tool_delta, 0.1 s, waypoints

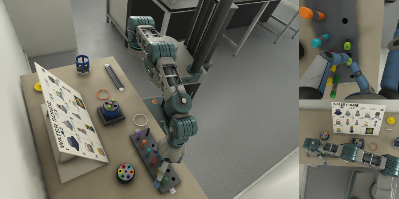R 194 762 321, 0 100 0, 93 0 -37, 9, tips 0 -14 157, 123 0 139, 0 14 157, -123 0 139. Camera 819, 13 76 64, 99 -16 0

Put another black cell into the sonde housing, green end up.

R499499500500500499491t500518489i493500506m500473481r507500506
